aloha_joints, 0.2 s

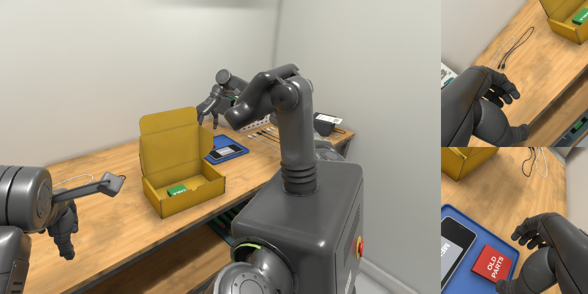R joints 115 51 -87 47 123 -92 -72, 608 -408 912, 0 0 -100, 32 95 0, 64, tips 15 7 124, 21 86 125, 4 86 125, -13 87 122, -27 89 109. L joints 124 86 -65 125 110 -85 15, 377 301 1015, 7 -4 -100, -85 52 -8, 40, tips 15 -19 125, 21 -74 125, 4 -75 126, -13 -75 122, -27 -77 109. Torso joints 135. Base. Camera -22 433 1384, 49 -73 -47, -83 -56 3
[2.169, 1.509, -1.127, 2.188, 1.917, -1.481, 0.260, 0.42, 0.015, -0.019, 0.125, 0.021, -0.074, 0.125, 0.004, -0.075, 0.126, -0.013, -0.075, 0.122, -0.027, -0.077, 0.109, 2.001, 0.894, -1.519, 0.812, 2.143, -1.607, -1.248, 0.66, 0.015, 0.007, 0.124, 0.021, 0.086, 0.125, 0.004, 0.086, 0.125, -0.013, 0.087, 0.122, -0.027, 0.089, 0.109, 0.135, 0.000, 0.000, 0.000]

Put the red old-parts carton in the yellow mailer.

[2.169, 1.507, -1.127, 2.187, 1.916, -1.482, 0.261, 0.42, 0.014, -0.019, 0.124, 0.021, -0.075, 0.125, 0.004, -0.075, 0.126, -0.013, -0.075, 0.122, -0.027, -0.077, 0.109, 1.951, 0.916, -1.510, 0.850, 2.140, -1.560, -1.252, 0.67, 0.015, 0.007, 0.124, 0.021, 0.087, 0.125, 0.004, 0.086, 0.125, -0.013, 0.087, 0.122, -0.027, 0.089, 0.109, 0.135, 0.000, 0.000, 0.000]
